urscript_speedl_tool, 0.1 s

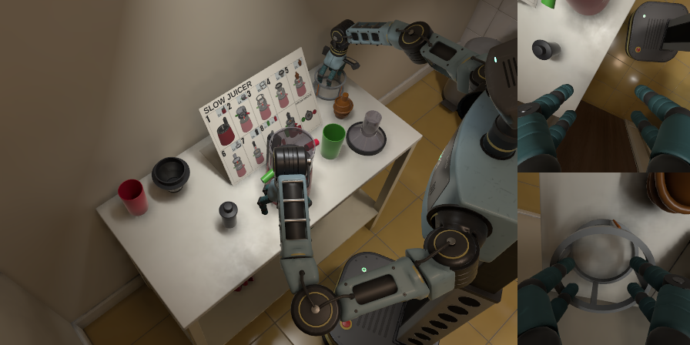R 277 1268 1218, -7 100 5, -57 0 -82, 64, tips 18 -42 132, 19 39 132, -19 39 131, -19 -41 131. L 72 1034 534, 0 100 0, 93 0 -36, 71, tips 18 44 131, 19 -44 131, -19 -44 131, -19 44 131. Base. Camera 1337, 1 85 53, 100 -1 0

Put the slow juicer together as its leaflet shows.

speedl(in_tool([-0.012, 0.009, -0.210, -0.01, 0.05, -0.18]), a=5) # right
rq_move(4) # right
set_thumb([0.008, -0.015, -0.009]) # right
set_index([0.000, 0.015, -0.009]) # right
set_middle([0.000, 0.021, 0.000]) # right
set_ring([0.000, -0.011, 0.000]) # right
speedl(in_tool([0.004, 0.001, -0.001, 0.00, 0.00, 0.00]), a=5) # left
rq_move(91) # left
set_thumb([0.000, 0.000, 0.000]) # left
set_index([0.000, 0.000, 0.000]) # left
set_middle([0.000, 0.000, 0.000]) # left
set_ring([0.000, 0.000, 0.000]) # left
set_base([0.000, 0.000, 0.00])
